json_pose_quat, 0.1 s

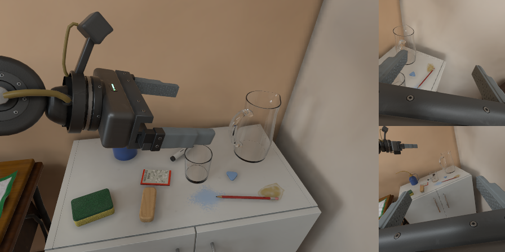R 413 -35 332, 30 95 -7, 95 -31 -5, 110. L 409 513 375, 92 23 -32, 23 -97 -3, 110. Camera 353 228 572, 17 77 -61, 98 -19 4
{"right": {"position": [0.413, -0.035, 0.332], "rotation": [0.418, -0.601, -0.416, -0.539], "gripper": 0.110}, "left": {"position": [0.409, 0.513, 0.375], "rotation": [0.080, -0.806, -0.087, -0.580], "gripper": 0.110}}

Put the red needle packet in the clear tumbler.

{"left": {"position": [0.402, 0.530, 0.365], "rotation": [0.071, -0.829, -0.071, -0.550], "gripper": 0.101}}
